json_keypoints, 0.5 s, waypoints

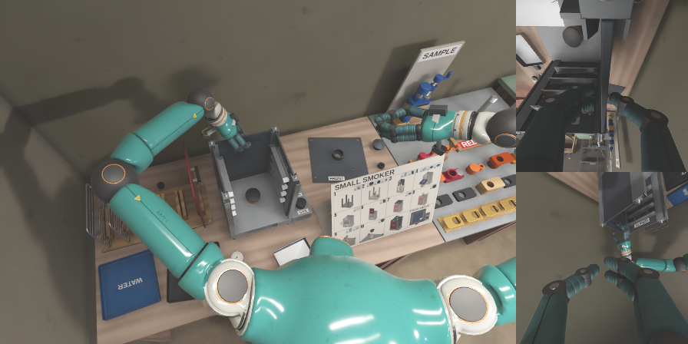R 419 -101 552, 44 75 -49, -87 50 -1, 6, tips 0 -12 145, 12 11 146, -12 11 147. L 519 249 304, 14 -44 -89, 95 31 0, 19, tips 0 19 145, 12 -17 147, -12 -17 146. Base. Camera -69 170 1109, 51 3 -86, 6 -100 1
{"right": {"points": [366.2, -191.4, 610.9, 429.7, -107.6, 551.7, 407.4, -94.8, 551.6], "thumb": [0.0, -12.1, 145.2], "index": [11.5, 10.7, 146.4], "middle": [-11.5, 10.7, 146.8]}, "left": {"points": [502.3, 301.7, 411.0, 538.2, 255.3, 304.5, 500.7, 243.1, 304.4], "thumb": [0.0, 19.1, 145.1], "index": [11.5, -17.5, 146.8], "middle": [-11.5, -17.3, 146.1]}, "base": [0.0, 0.0, 0.000]}

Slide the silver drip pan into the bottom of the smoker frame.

{"right": {"points": [366.6, -191.5, 612.1, 429.8, -108.0, 552.0, 407.6, -95.3, 551.8], "index": [11.5, 10.9, 146.3], "middle": [-11.5, 10.6, 146.9]}, "left": {"points": [502.2, 301.8, 451.1, 538.7, 255.5, 344.7, 500.3, 243.0, 344.6], "thumb": [0.0, 19.2, 145.1], "index": [11.5, -17.8, 146.7], "middle": [-11.5, -17.8, 146.9]}, "base": [-0.3, 0.2, 0.000]}
